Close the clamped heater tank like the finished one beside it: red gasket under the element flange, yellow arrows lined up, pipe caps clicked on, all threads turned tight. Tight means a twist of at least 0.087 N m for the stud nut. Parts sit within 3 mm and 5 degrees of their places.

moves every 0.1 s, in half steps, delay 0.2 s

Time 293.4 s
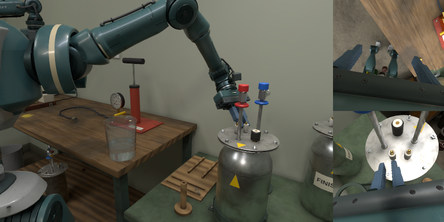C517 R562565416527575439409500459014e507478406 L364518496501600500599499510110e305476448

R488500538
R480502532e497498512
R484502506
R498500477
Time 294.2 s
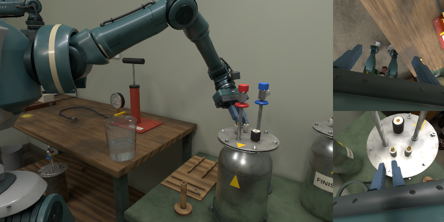C517 R562565417528575439409500459014e507479406 L364518496501600500599499510110e305476448

R488500538
R480504532
R483504510
R496500476
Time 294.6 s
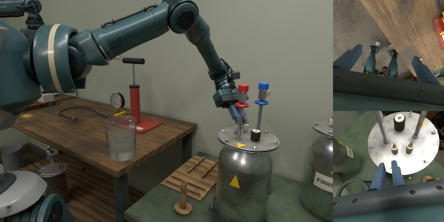C517 R562565421527575439409500459014e508481407 L364518495501600500599499510110e305476448

R512498460
R519500472
R516504496
R504500524
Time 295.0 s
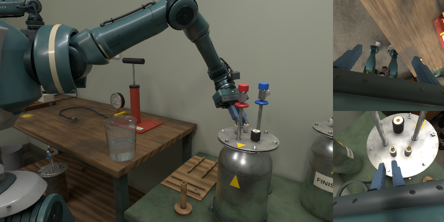C517 R562565417528574439409500459014e507479406 L364518496501600500599499510110e305476448

R488500538
R478502532
R483504512
R497500479e493482496
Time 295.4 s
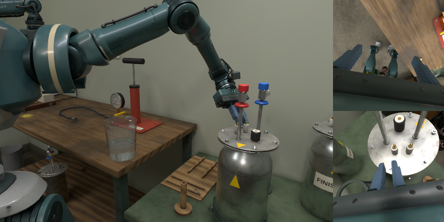C517 R562565421527574439409500459014e508481407 L364518495501600500599499510110e305476448

R512498460e494482492
R520500470
R517504496
R504500526
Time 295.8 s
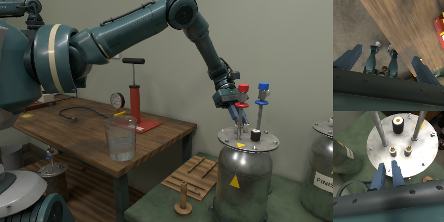C517 R562565417528575439409500459014e507478406 L364518496501600500599499510110e305476448

R486500538
R478504532
R478508513
R497504479
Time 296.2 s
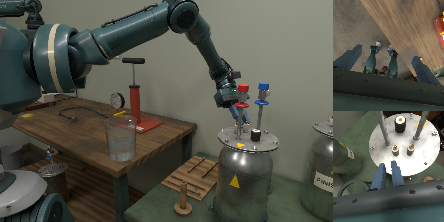C517 R562564421528574439409500459014e508481407 L364518495501600500599499510110e305475448

R512498460
R519500474
R517502496
R502500523
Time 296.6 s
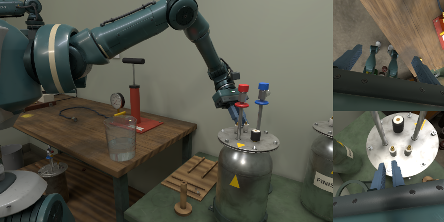C517 R562565417528575439409500459014e507479406 L364518496501600500599499510110e305476448

R486500538
R478502532
R479508511
R498502477
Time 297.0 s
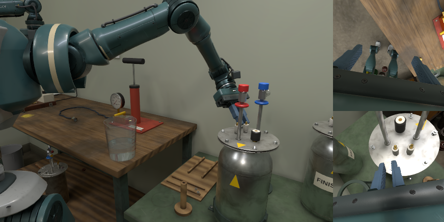C517 R562564421527574439409500459014e508481407 L364518495501600500599499510110e305475448

R512498460
R520500470
R518506492
R503500513500500500503
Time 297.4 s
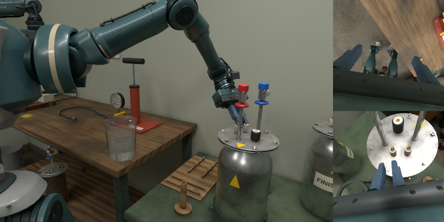C517 R562565417528574439409500459014e507479406 L364518496501600500599499510110e305475448

R487500517
R486500513
Re498498508
hold
